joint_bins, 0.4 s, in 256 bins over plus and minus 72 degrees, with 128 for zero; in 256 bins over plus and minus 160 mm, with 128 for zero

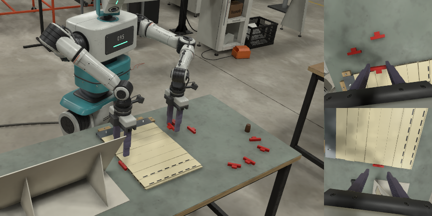R joints -45 136 21 99 -59 56 136, 462 -356 98, 0 0 -100, 94 -35 0, 65. L joints 83 6 -91 73 84 -87 133, 490 -17 51, -1 0 -100, 91 -41 0, 56. Torso joints 391. Base. Camera 1228 -1304 1006, -46 73 -50, 82 57 8

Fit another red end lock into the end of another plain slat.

128 128 128 128 128 128 128 129 122 126 125 123 123 133 129 99 128 128 128 128
